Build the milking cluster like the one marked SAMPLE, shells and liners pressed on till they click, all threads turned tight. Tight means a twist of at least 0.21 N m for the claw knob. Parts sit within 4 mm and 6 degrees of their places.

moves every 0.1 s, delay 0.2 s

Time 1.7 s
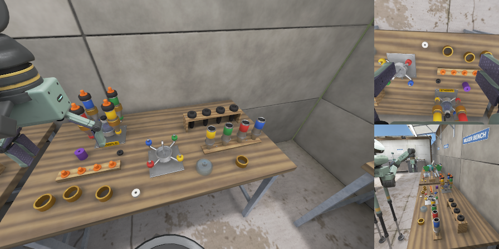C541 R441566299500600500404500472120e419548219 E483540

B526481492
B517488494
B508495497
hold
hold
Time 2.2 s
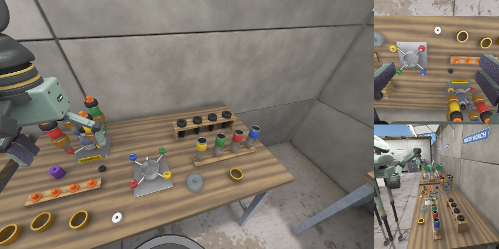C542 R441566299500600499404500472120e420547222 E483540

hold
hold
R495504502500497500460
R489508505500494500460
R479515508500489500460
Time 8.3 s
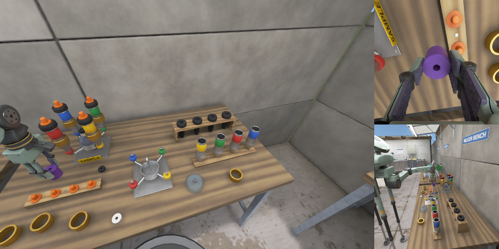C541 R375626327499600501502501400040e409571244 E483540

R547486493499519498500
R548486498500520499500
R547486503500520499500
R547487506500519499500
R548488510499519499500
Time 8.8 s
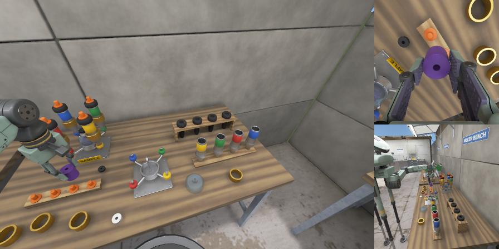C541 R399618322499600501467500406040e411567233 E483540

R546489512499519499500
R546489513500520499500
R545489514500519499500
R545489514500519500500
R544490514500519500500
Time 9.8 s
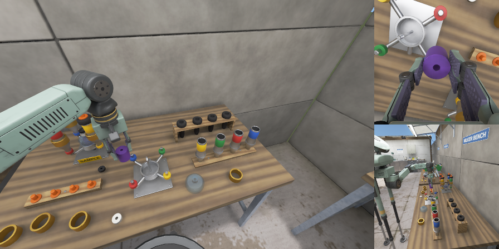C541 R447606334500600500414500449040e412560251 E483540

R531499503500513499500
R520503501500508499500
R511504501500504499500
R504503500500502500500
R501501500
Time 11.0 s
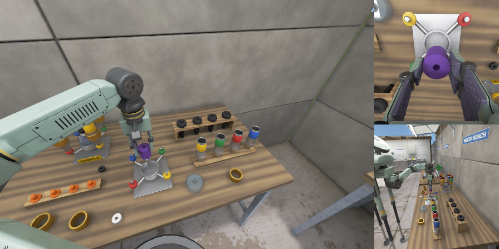C541 R464606337500600500404500472040e414559263 E483540

R499511500
R500515500
R500523500
R500530500
R500532500
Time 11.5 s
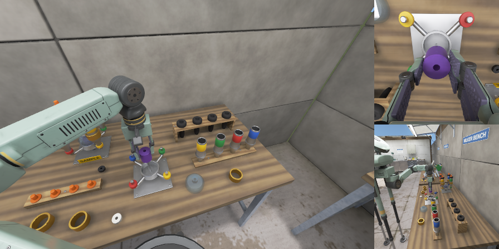C541 R464612336500600500404500471040e413562262 E483540

R500530500
R500526500
R500522500
R500516500
R500511500
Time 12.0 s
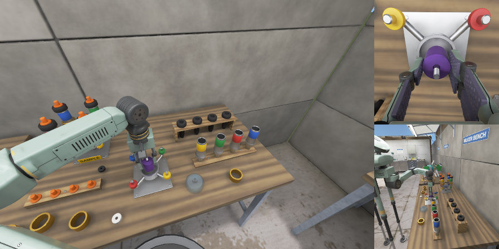C541 R464628336500600500404500472040e411569263 E483540

R500507500
R500505500
hold
hold
R500501500500500500526
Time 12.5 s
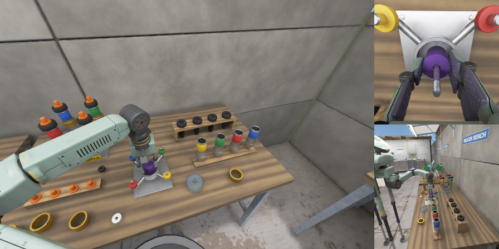C541 R464634336500600500404500472040e411572263 E483540

hold
hold
hold
hold
hold
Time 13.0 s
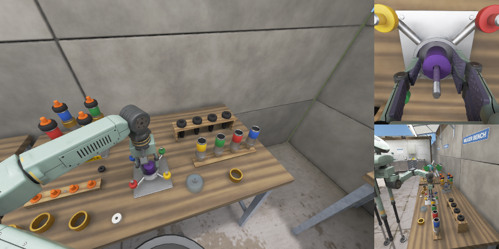C541 R464634336500600500404500472055e411572263 E483540

R500499500
R501494499
R502487497
R507479491
R513473484
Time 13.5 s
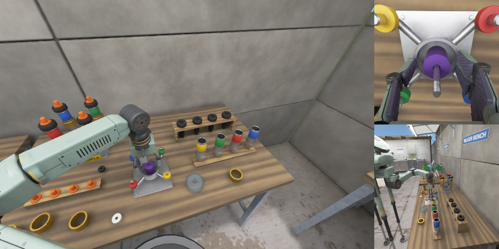C541 R464634336500600500404500472066e411572263 E483540

R523475478
R533478477
R541484483
R548488490e512480528
R551493498
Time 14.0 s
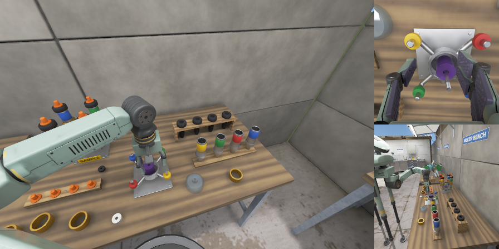C541 R473621328500600501404500471066e412565261 E483540

R552497503
R549505506
R545514505
R536524502
R526530500500499499500
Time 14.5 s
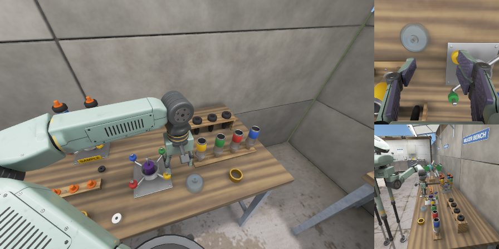C541 R499618326499600500404499471066e421556281 E483540

R516531499
R509529499
R503521499
R501514500
R500507500
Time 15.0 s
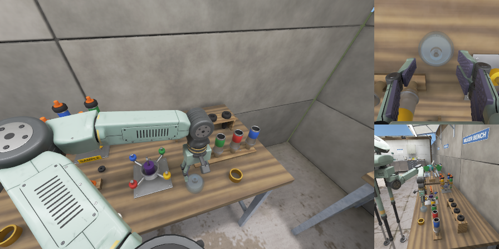C541 R512633327500600500404499471066e428559295 E483540

hold
hold
hold
R500504500500501500486
R499508500
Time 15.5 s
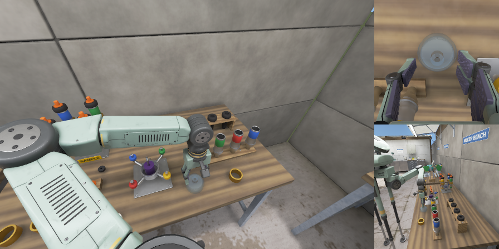C541 R512637326500600500404500471066e428561296 E483540

R499512500
R500513500
R500510500
R500506500
hold
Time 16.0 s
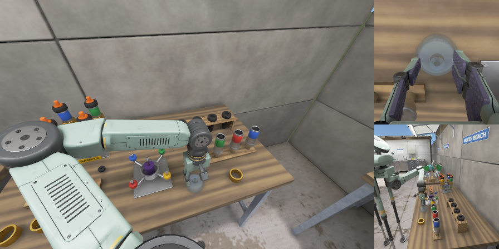C541 R512642326500600500404500472052e428563297 E483540

hold
hold
R500500500500500500466
hold
hold
hold
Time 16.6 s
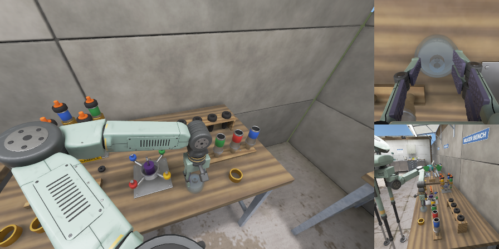C541 R512643327500600500404500471048e428564297 E483540

hold
hold
hold
hold
R500496500
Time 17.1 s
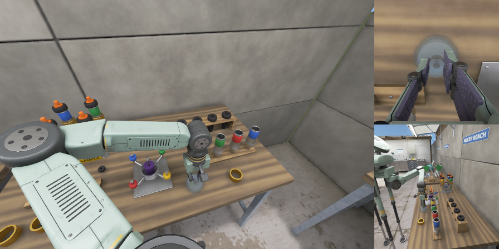C541 R512643326500600500404500471022e428564297 E483540

R500490500
R498478500
R496464500
R492455502
R486452503
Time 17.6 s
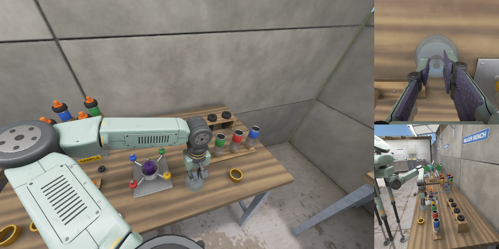C541 R511636326500600500404500471022e428561296 E483540

R477454505
R468458507
R460464508
R455472509
R452479510e486503469
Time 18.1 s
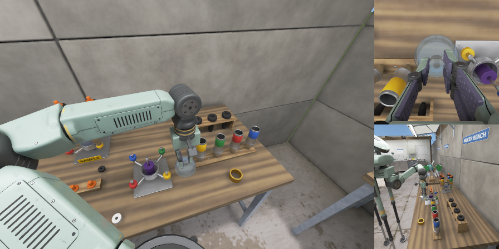C541 R500612329500600500404500472022e423554284 E483540

R450484511e488504471
R450488511e490506475
R454492509e492507480
R462497508500499501500
R472503506
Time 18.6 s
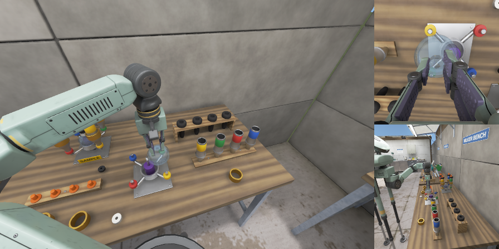C541 R474603334501600500404501472022e416557268 E483540

R483511504
R492519502
R498520501
R500516500
R501510500
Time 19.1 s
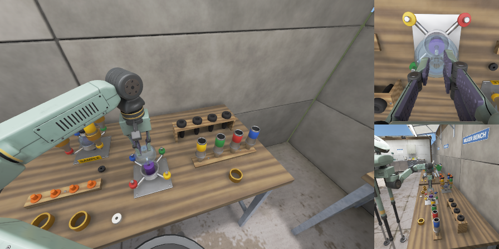C541 R464608337500600500404500471022e413561263 E483540

hold
hold
hold
R500503500
R500507500
R500509500
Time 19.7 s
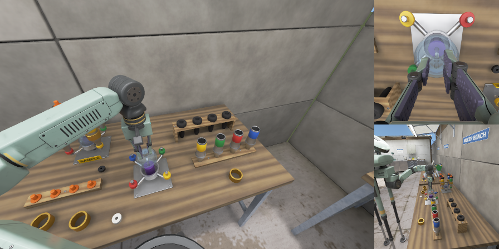C541 R464611337500600500404500471022e413564263 E483540

R500509499
R500512499
R500516500
R500519501
R500520500
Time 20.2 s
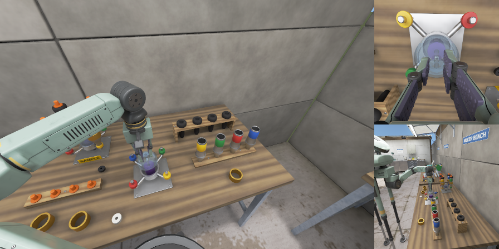C541 R464616336500600500404500471022e412566263 E483540

R500516500
R500512500
R500508500
R500505500
R500502500
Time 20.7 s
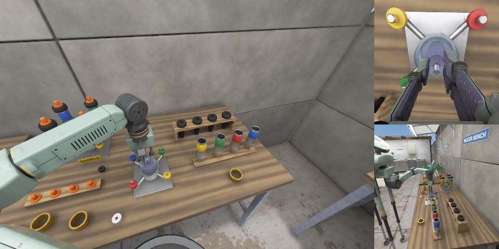C541 R464625337500600500404500471022e411570263 E483540

hold
hold
R500500500501500500534
hold
hold
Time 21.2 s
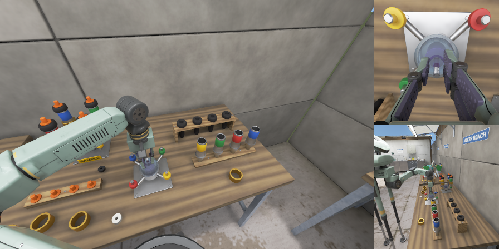C541 R464626336500600500404500471022e411571263 E483540

hold
hold
hold
hold
hold
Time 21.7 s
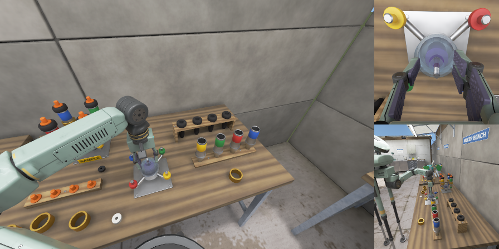C541 R464626337500600501404500471056e411571263 E483540

R499496499
R499489498
R496482492
R490478482
R483480470
R478487459
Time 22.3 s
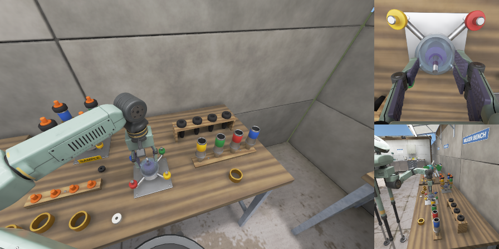C541 R463622335500600501404500471056e411569261 E483540

R474495452
R473502450
R473512450
R476521455e510520442
R479532461
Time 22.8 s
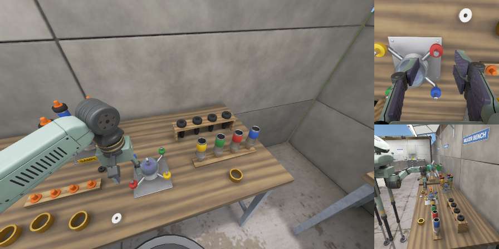C541 R451617314500600501404500471056e410571234 E483540

R483541469
R488545479
R494541489
R498532495
R499521498
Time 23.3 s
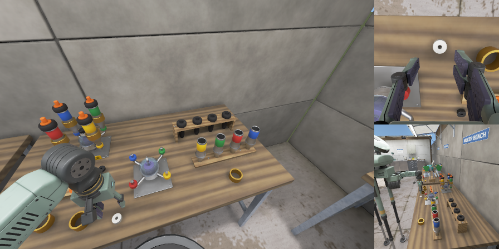C541 R441634295501600501404501471056e416585209 E483540

R499512499
R500505500
hold
hold
hold
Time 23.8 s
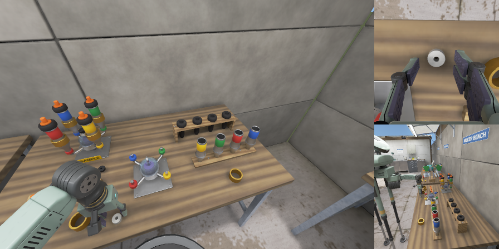C541 R441645294500600501404500471056e417591206 E483540

R500504500499501500500
R500508500
R500511501
R500512500
R500510500
R500506500
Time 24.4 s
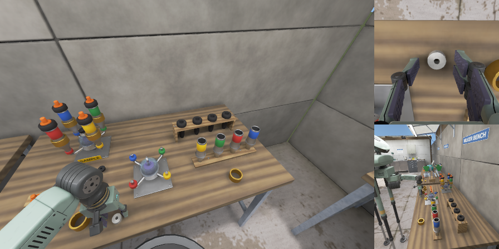C541 R441648294500600500404500472056e416592207 E483540

hold
hold
hold
R500500500500500500469
hold
hold
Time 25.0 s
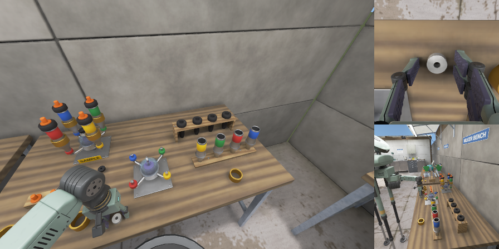C541 R441650294500600500404500472056e417593207 E483540

hold
hold
hold
hold
hold
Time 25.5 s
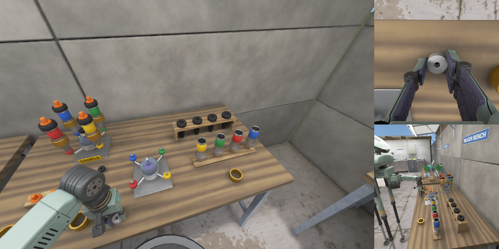C541 R441651294500600500404500472030e417593207 E483540

R500496500
R500488500
R501476501
R502461503
R504452509
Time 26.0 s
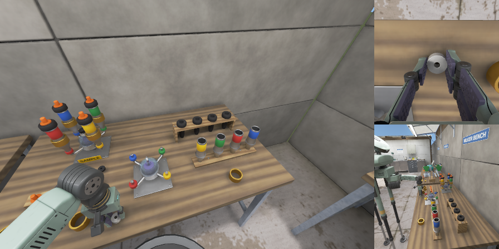C541 R441647294500600500404500472030e417592207 E483540

R508450516
R514452526
R518458534
R522466541e494456551
R525474545e498457554
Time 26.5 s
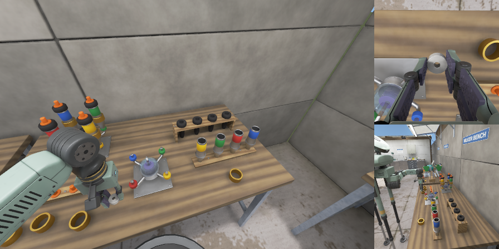C541 R445623302500600500404500472030e413578217 E483540

R527481548e501468559
R527486549
R524491544
R520496538
R514502528
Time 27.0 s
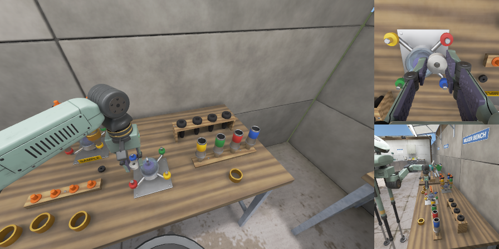C541 R459611326500600499404500472030e412560247 E483540

R508506516
R504506507
R501503502
hold
hold
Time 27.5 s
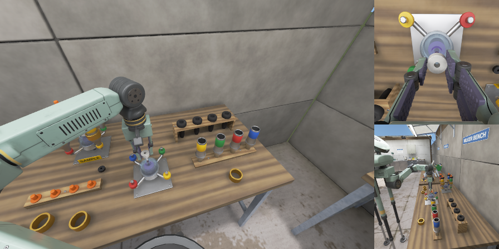C541 R464612337500600500404500472030e414559262 E483540

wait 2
R500504500
R500508500
R500509500
R500509500
R500511500
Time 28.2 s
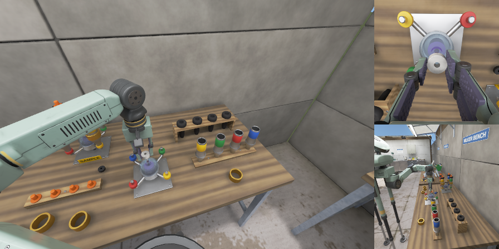C541 R464614336500600500404500472030e414560262 E483540

R500513500
R500513500
R500511500
R500508500
R500510500
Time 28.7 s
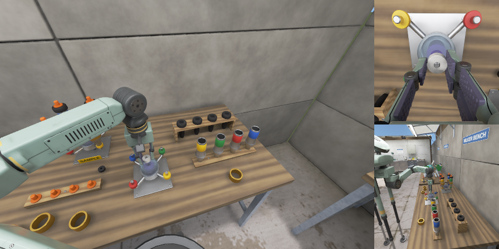C541 R464620336500600500404500472030e413563262 E483540

hold
hold
hold
hold
hold
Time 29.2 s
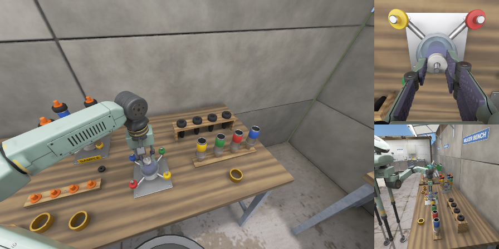C541 R464623336500600500404500472030e412564262 E483540

hold
hold
hold
R500499500500500500526
hold
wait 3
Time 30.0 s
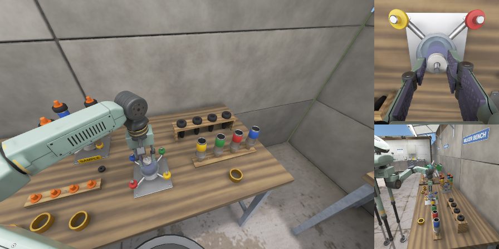C541 R464622336500600500404500472038e412564262 E483540

hold
hold
hold
R499497500
R499490500500499500500
R496480500500498500500
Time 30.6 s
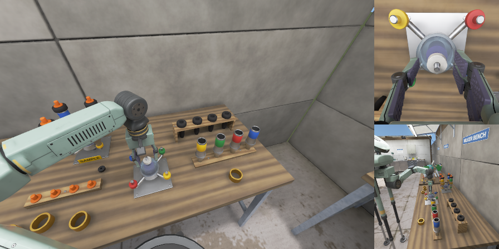C541 R464622336500600500404500472056e412564262 E483540

R491471500500497500500
R482469502500494500500
R472475504500491500500
R462486505500487500500e500493486
R453496506500484500500e499497485
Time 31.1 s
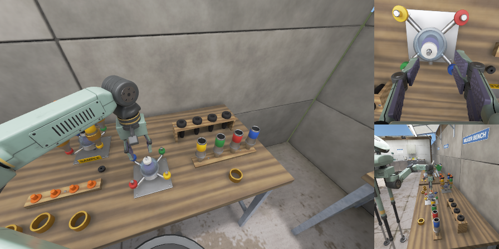C541 R458610337500600500406500465056e413559260 E483540

R448505506500482500500
R446513506500482500500
R449518506500483501500
R451522506500483501500
R453527506500484501500
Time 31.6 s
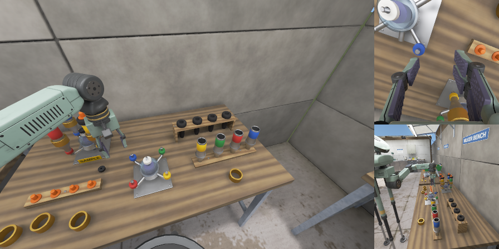C541 R433611340501600500421501439056e412559253 E483540

R456532505500485501500
R462538504500487501500
R469543504501489501500
R478542504501493501500
R487538503501496501500
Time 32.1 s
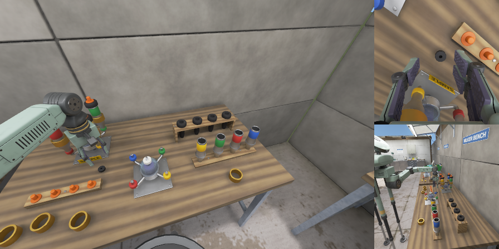C541 R410627343501600499440500420056e410567253 E483540

R494530502500498500500
R498521500500499500500
R500511500
R500504500
hold
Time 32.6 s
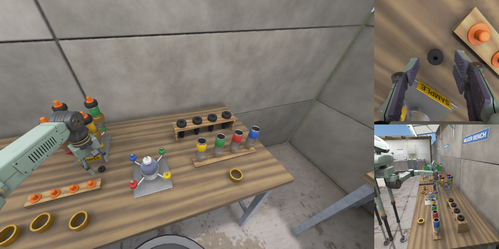C541 R404643343500600500445500416056e409576254 E483540

hold
R501500500
R501503500
R501507501
R501511502
R500514501
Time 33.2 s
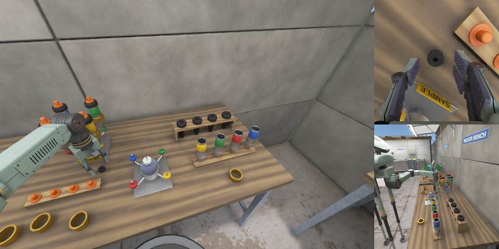C541 R404644344500600500445500416056e409577253 E483540

R500513500
R500509500
R500505500
hold
hold
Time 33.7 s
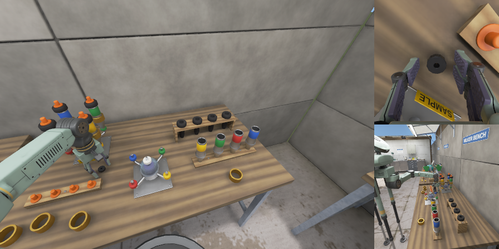C541 R405650344500600500445500416056e409580254 E483540

hold
R500500500500500500463
hold
hold
hold
hold
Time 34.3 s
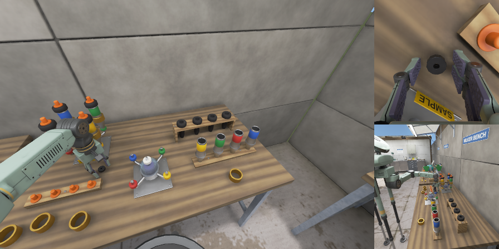C541 R405650344500600500445500416048e409580254 E483540

hold
hold
hold
hold
hold
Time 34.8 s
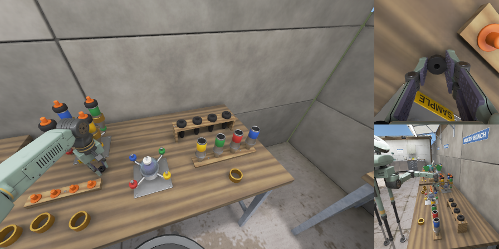C541 R405651344500600500445500416027e409580254 E483540

R500496500
R500489500
R502477500500498500500
R504464499500496500500
R508458499500492500500
